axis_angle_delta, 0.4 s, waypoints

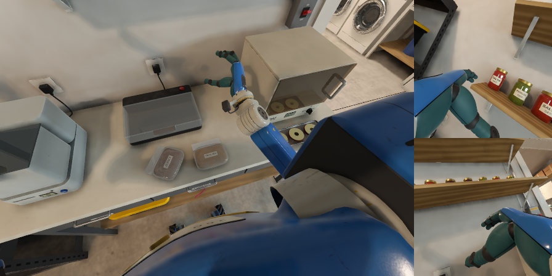R 550 -228 347, 87 45 -22, 48 -66 58, 79, tips 15 2 126, 21 94 127, 4 97 126. L 597 199 619, 74 -64 -21, -67 -70 -24, 96, tips 15 35 108, 21 -128 109, 4 -129 109. Camera 117 -26 688, 48 -20 -85, -38 -93 0

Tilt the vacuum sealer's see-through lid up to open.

right position: -0.1 6.5 -8.7; rotation: -0.96 0.26 -0.15 16.5; gripper: 6.3; thumb: 0.0 0.8 -0.1; index: 0.0 -0.8 -0.1; middle: 0.0 -0.8 0.0
left position: -0.7 -0.9 -3.1; rotation: 0.77 -0.23 -0.59 13.4; thumb: 0.0 -0.1 0.1; index: 0.0 0.1 0.1; middle: 0.0 0.2 0.1
